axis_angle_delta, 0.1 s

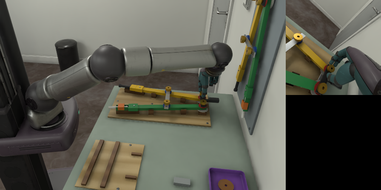R 666 14 68, 0 -1 -100, 22 98 -1, 25, tips 15 26 124, 24 65 125, 6 67 125, -10 41 66, -21 39 59. Base. Camera 334 -785 593, 9 83 -54, 99 -12 -1

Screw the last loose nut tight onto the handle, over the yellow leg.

position: -0.1 0.0 -0.1; rotation: 0.04 0.06 1.00 7.9; gripper: 1.9; thumb: 0.0 0.3 0.0; index: 0.0 -0.4 0.0; middle: 0.0 -0.4 0.0; ring: 0.0 0.0 0.0; little: 0.0 0.0 -0.1
base: 0.0 0.0 0.0
